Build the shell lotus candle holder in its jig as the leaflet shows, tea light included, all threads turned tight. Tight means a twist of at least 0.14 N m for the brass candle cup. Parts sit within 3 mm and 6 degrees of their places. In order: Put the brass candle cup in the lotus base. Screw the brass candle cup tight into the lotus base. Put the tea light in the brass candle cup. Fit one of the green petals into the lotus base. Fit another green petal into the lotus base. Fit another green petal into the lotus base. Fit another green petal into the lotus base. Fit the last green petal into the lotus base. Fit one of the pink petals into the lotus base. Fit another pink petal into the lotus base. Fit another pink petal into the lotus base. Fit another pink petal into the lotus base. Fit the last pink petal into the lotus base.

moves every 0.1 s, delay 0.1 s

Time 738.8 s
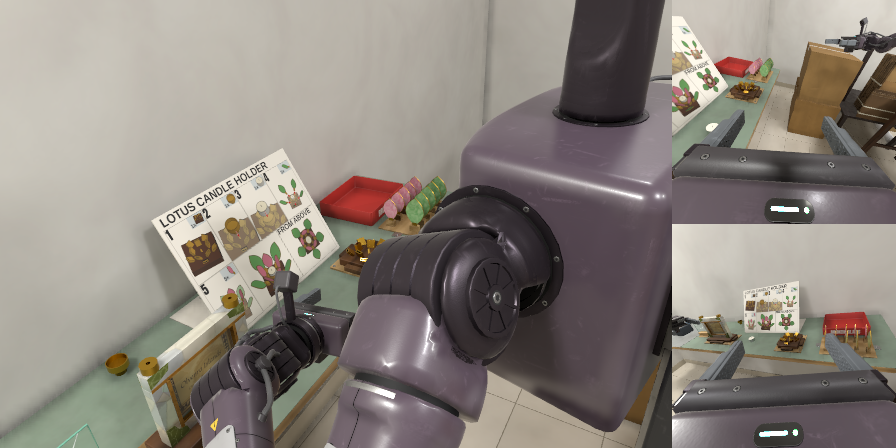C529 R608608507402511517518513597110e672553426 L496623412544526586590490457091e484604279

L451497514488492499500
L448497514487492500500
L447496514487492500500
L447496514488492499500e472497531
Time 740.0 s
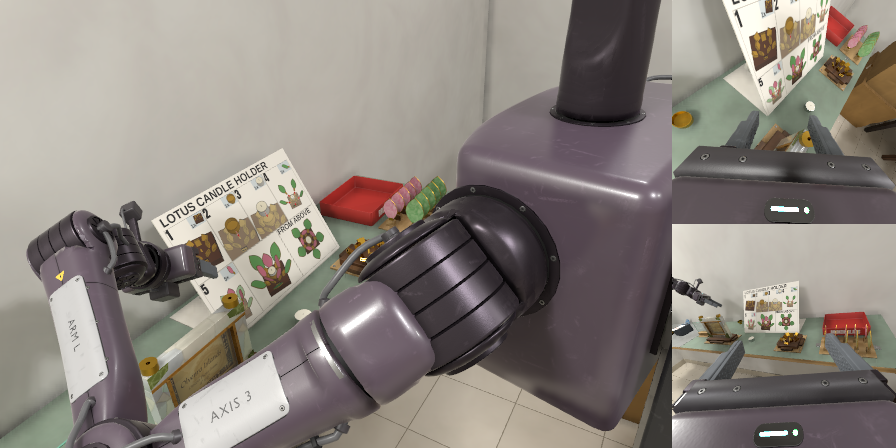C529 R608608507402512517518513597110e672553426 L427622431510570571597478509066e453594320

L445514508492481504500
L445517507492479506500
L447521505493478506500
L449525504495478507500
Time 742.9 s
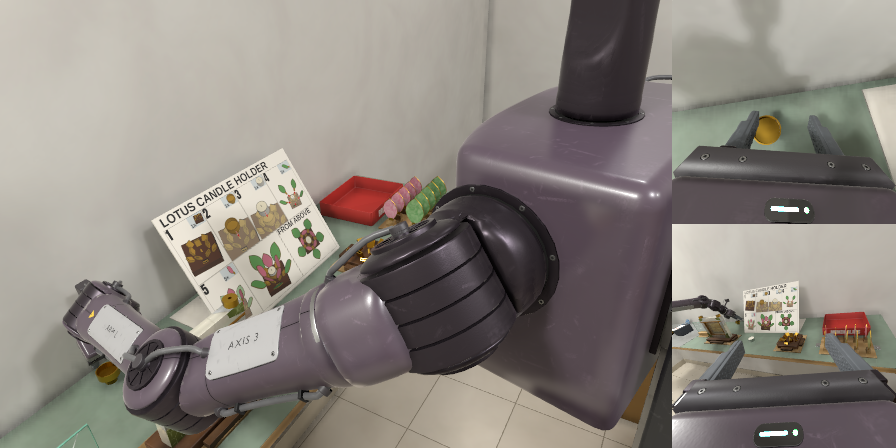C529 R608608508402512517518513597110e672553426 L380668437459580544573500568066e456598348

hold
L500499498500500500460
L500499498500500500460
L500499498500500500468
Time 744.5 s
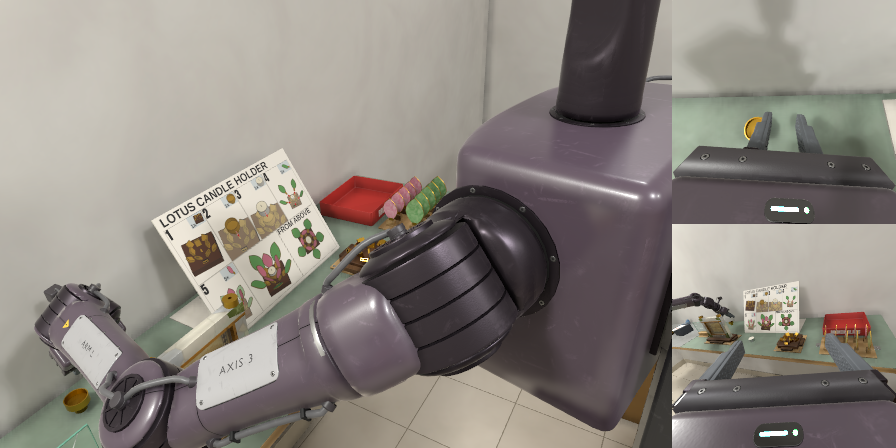C529 R608608507402512517518513598110e672553426 L373661420451579536559500581046e454598334

L492511477500493500500
L496509488500496500500
L499506495
hold
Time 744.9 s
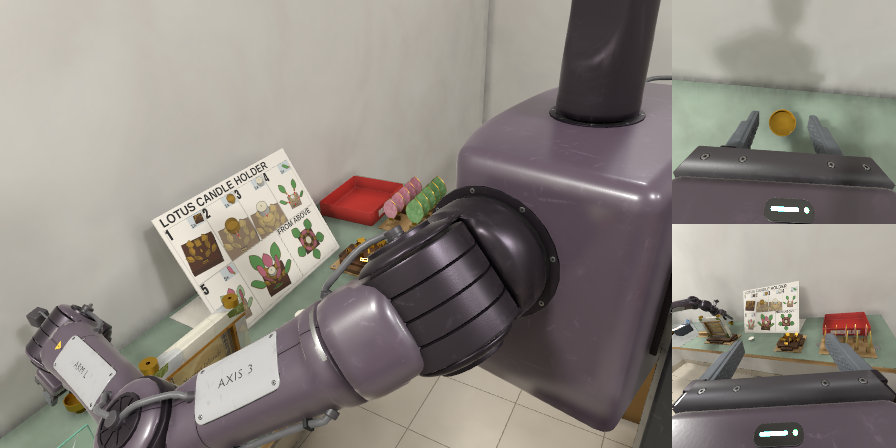C529 R608608507402512517518513597110e672553426 L370665413449580532553500585066e454599332

hold
hold
L500507499
L500515498
L500517499
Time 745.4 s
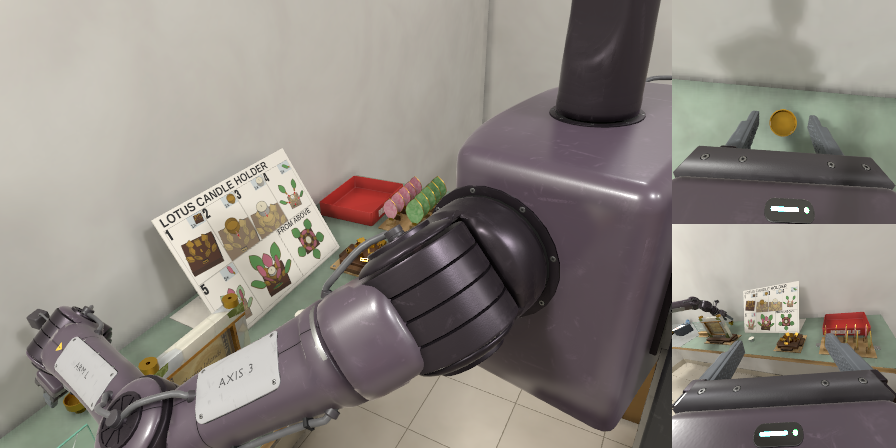C529 R608608507402512517518513598110e672553426 L370667413449580532553500585066e455600333

L500513499500500500460
L501507499500500500460
L501503498500500500460
L500501499500500500460
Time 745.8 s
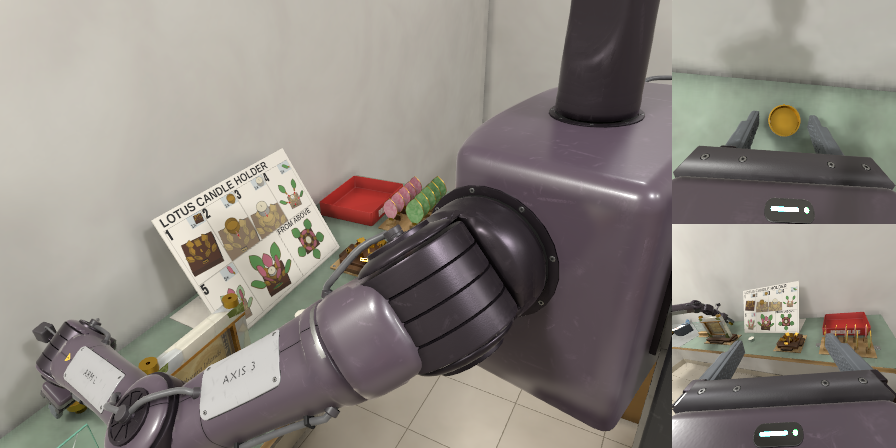C529 R608608507402512517518513597110e672553426 L370672413449580532553500584054e455601334

L500500499500500500460
L500500499500500500490
L500499499501500500490
L500499499501500500490
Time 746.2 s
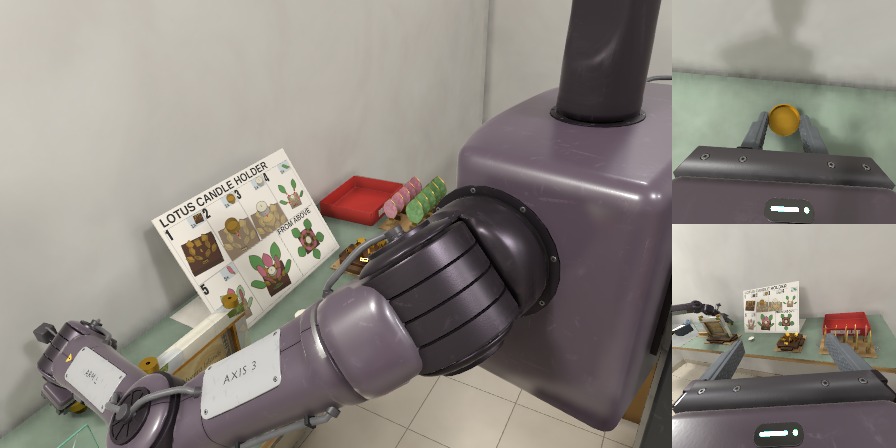C529 R608608507402512517518513597110e672553426 L370672413449580532553500584042e455601334

hold
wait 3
L501489498
L501478498
L503467498
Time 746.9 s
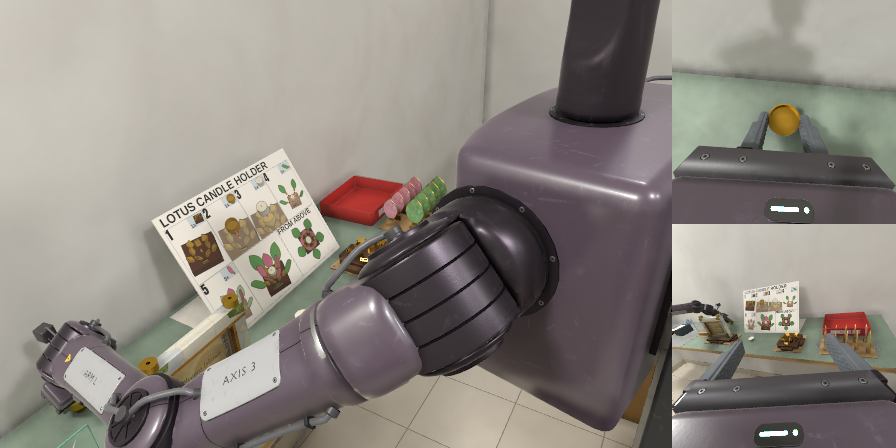C529 R608608507402512517518513597110e672553426 L370668413449580533553500585042e455600332

L506461499
L510459498500501500500
L515459497
L522459496500502500500
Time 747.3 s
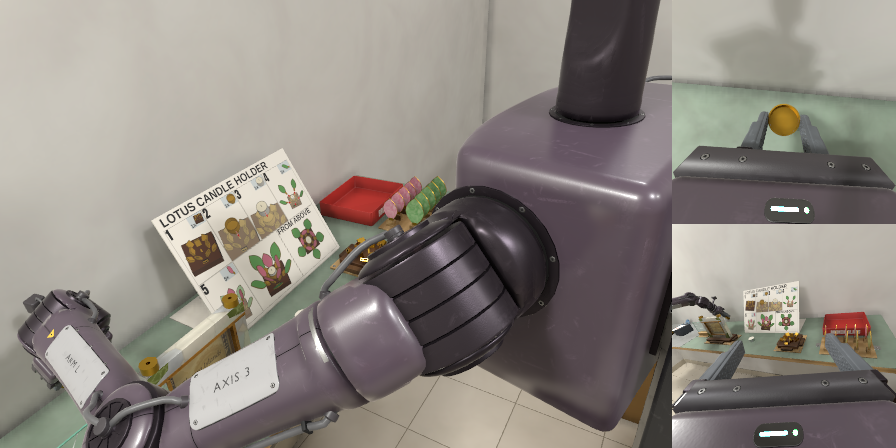C529 R608608507402512517518513597110e672553426 L374653413449579533554500584042e453596326

L529459496500503500500e500497486
L536463495500503499500
L541467494500503499500
L543470494500503500500
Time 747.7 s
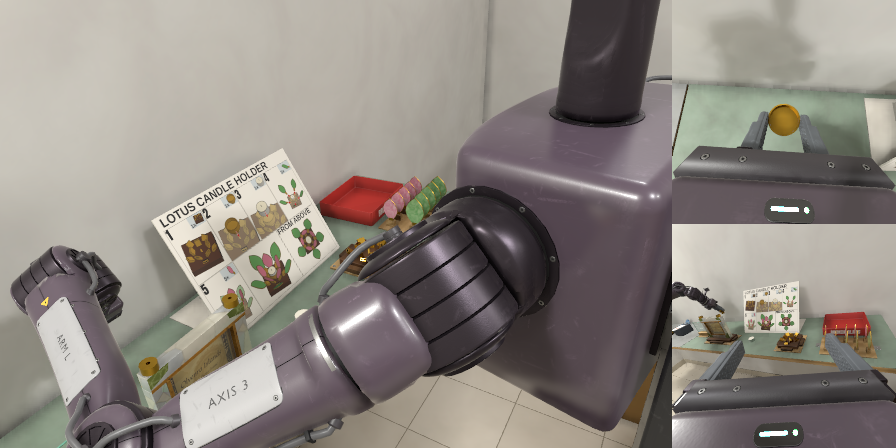C529 R608608507402512517518513598110e672553426 L387636411450579535557500582042e453595318

L545473494499504500500
L547476494499504499500e496487490
L548478494500504499500e494478487
L549481493500504499500e493473487
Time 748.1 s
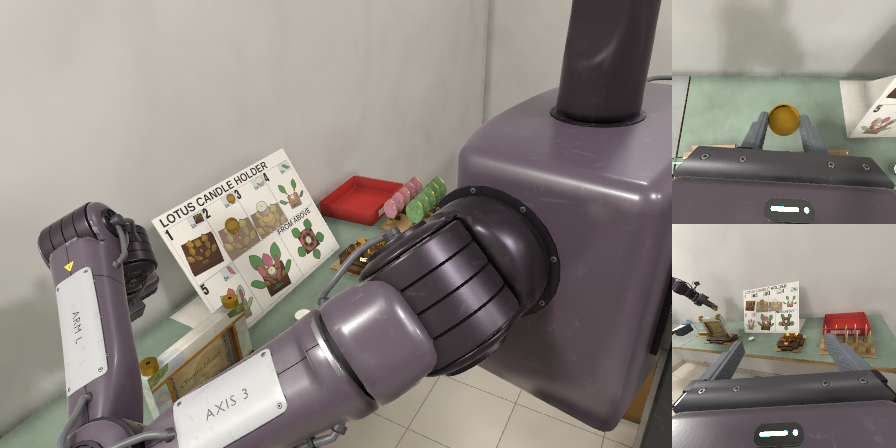C529 R608608507402512517518513597110e672553426 L407624409452579537562501579042e452589312

L551484493500504499500e494473491
L552487493500504499500e494471492
L552489494500505499500e494467494
L551491494500505499500e495465499
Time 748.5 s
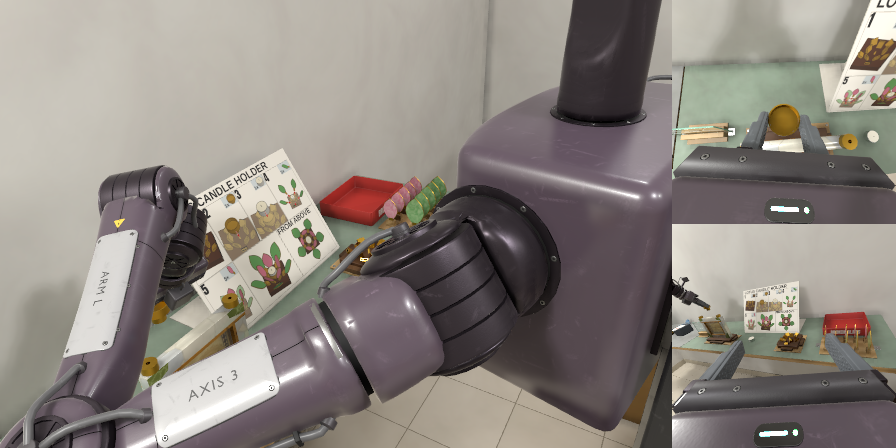C529 R608608507402512517518513597110e672553426 L429617407454579541566500575042e450576308

L546493494500504499500e495466501
L535495494499503499500e496472505
L523497495e497480506
L512499497500501499500e499489502
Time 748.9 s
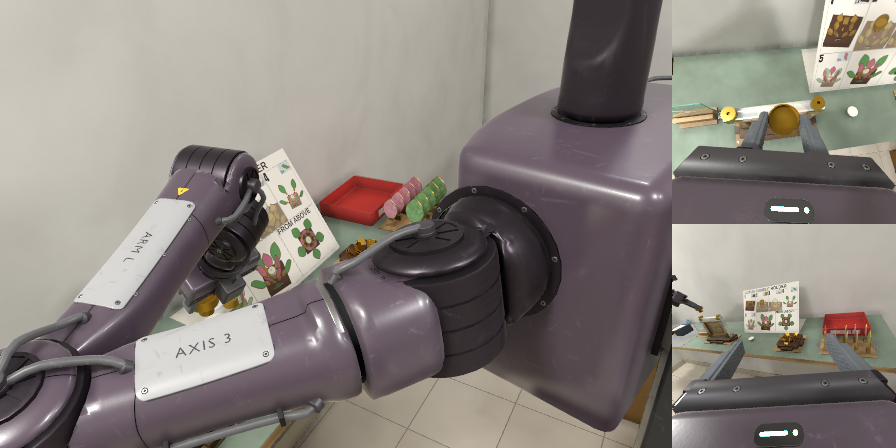C529 R608608507402511517518513597110e672552427 L446614405456579542570501571042e448564309

L504500499
hold
hold
hold
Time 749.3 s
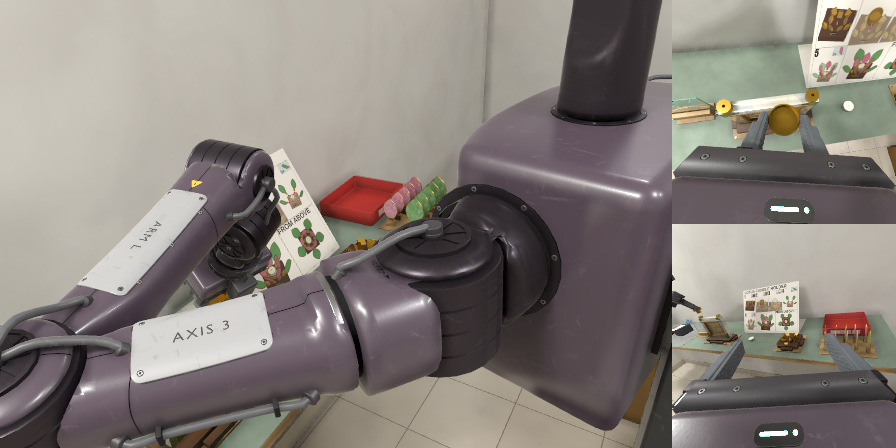C529 R608608507402512517518513598110e672552426 L448614405457580543571500571042e448563309

R501495499 L500495498
R500488498e500490500 L500489498e500490501
R500481498e500482500 L500482498e500482501
R500476498e500478500 L500476499e499478502
